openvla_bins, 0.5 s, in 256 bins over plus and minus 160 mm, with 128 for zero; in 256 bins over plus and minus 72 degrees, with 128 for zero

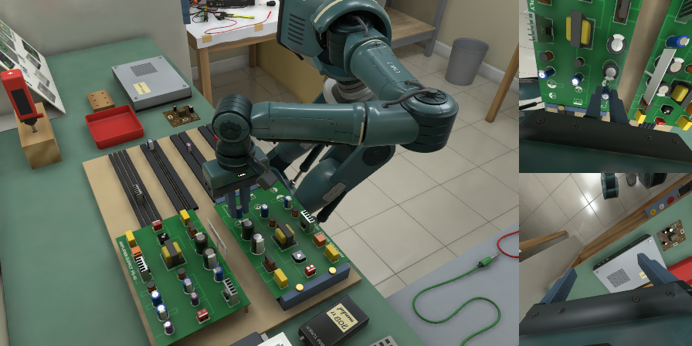R -220 -484 1232, 0 75 66, 15 65 -74, 110. L -41 68 793, 0 75 66, -89 31 -34, 15. Base. Camera 656, 0 -75 -66

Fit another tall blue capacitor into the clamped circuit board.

128 128 128 128 128 128 255 129 131 128 128 126 126 0 128 128 128
